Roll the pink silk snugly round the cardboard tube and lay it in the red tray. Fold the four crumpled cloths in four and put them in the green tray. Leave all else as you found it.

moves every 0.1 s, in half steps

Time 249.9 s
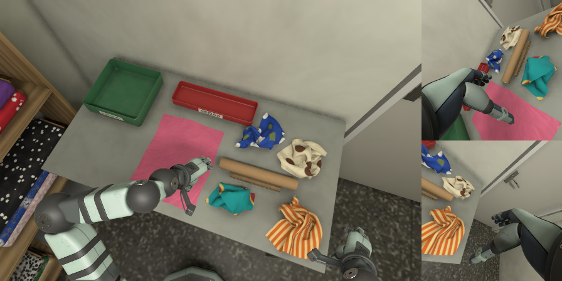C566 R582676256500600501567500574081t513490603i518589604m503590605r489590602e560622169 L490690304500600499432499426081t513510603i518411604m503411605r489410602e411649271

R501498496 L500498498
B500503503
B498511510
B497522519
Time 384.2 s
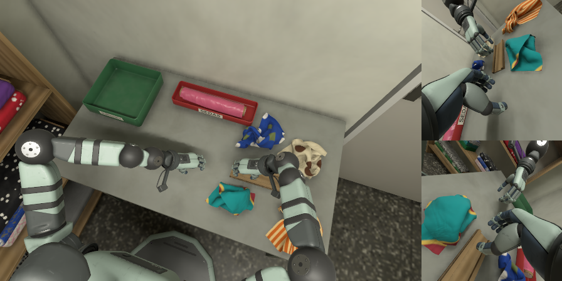C566 R529716314497600501404497526043t513512604i518567605m504567606r490567602e550643242 L483718319508600501404508474045t513489604i517430605m503432605r489432602e392644311

R510510461498464500500t500501500i500499500 L539516446499494504500t500492500i500504500m500502500r500502500
R510512459498464500500t500503500i500498500r500499500 L539516446499494506500t500499500i500502500r500501500e566496494
R512512462499466498500t499500500i500499500r500499500 L538514448499494504500t500498500i500502500m500502500r500501500
R509510465499470498500 L533514453499494504500t500502500m500501500
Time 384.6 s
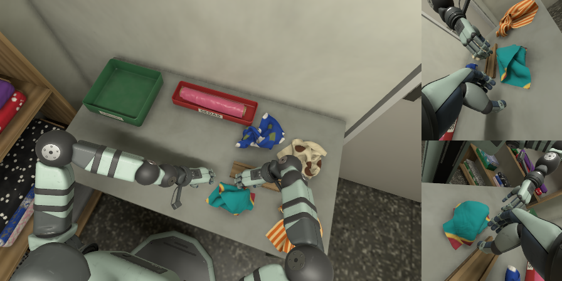C566 R532719305498600500400498496038t513514604i517565605m504565606r490566602e548641243 L493722306503600501405503469038t513485604i517434605m503435605r489434602e406643309

R508508469500472500500r500499500 L529510458499494504500t500501500i500501500r500501500
R505506474500478500500 L521508466500496502500i500501500
R503504482500486498500 L514506477500498502500
Rt501500500 L505502489
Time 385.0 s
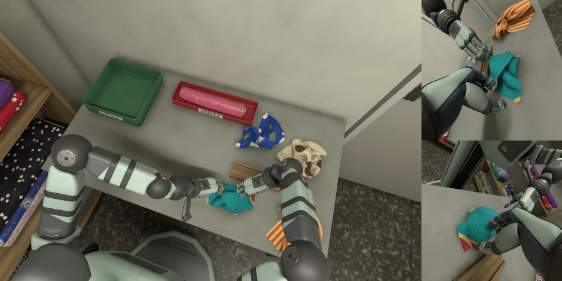C566 R534721299499600500402499480039t512514604i517565605m504565606r490565602e545640244 L498724299501600500406501466039t513486604i517435605m503435605r489435602e416642305

R497500497498498500500
hold
R498498500
hold
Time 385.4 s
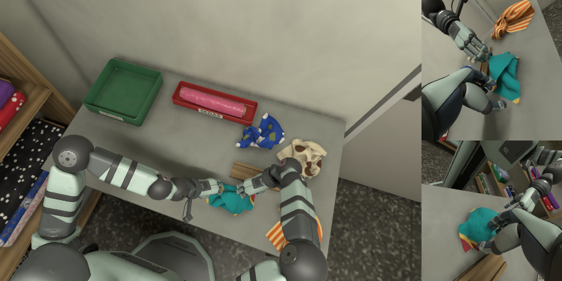C566 R534721299499600499402499479038t513514604i517565605m504565606r490565602e545640245 L498724299500600500406500466039t513486604i517435605m503435605r489435602e416642305

hold
R496498499 L496498501
R494498500 L495498503
hold
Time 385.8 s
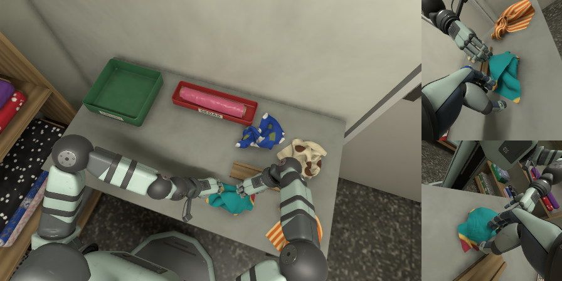C566 R534721300499600499402499479038t513514604i517565605m504565606r490565602e545640245 L498724299500600500406500466039t513486604i517435605m503435605r489435602e416642305

hold
hold
R501494496501506502500t500499500 L500502498500502500500
R503488495500512506500t500498500i500502500m500502500r500502500 L502506499500504500500
